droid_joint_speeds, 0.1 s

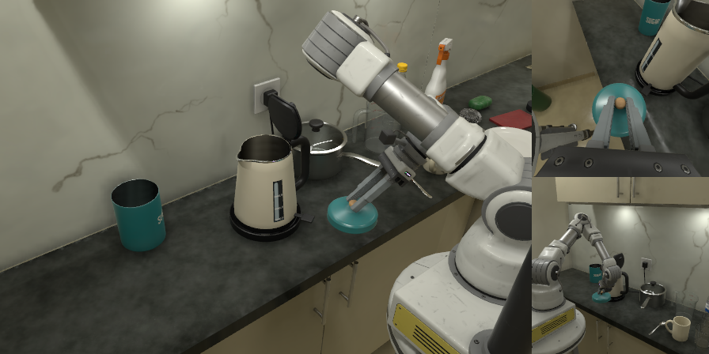R joints -25 61 -66 141 93 96 6, 344 -12 143, 30 62 -73, 90 -44 0, 20. Torso joints 386. Camera -196 630 800, 65 -48 -59, -59 -80 0

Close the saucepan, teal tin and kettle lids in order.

[-0.91, -0.37, -0.32, 0.18, 0.16, -0.23, 0.55, 1.00, 0.004]
